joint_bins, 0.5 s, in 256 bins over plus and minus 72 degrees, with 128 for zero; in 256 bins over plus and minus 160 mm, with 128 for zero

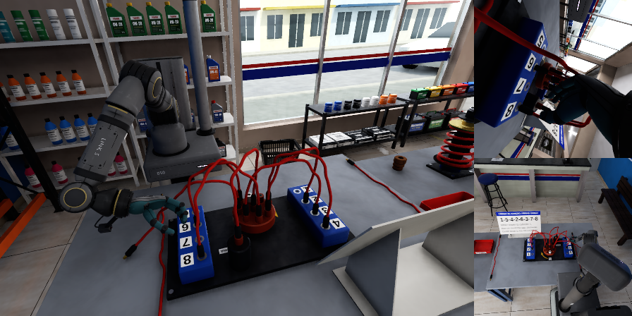R joints 1 51 -28 91 -102 -98 -34, 508 16 134, 60 61 -51, -70 72 3, 28, tips 12 19 105, 17 60 105, 4 59 105. Torso joints 570. Base. Camera 936 81 531, -86 19 -48, 24 97 -5

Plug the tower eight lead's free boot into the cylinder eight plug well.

129 139 135 121 137 133 120 88 128 128 128 128 128 128 128 128 128 128 128 128 128
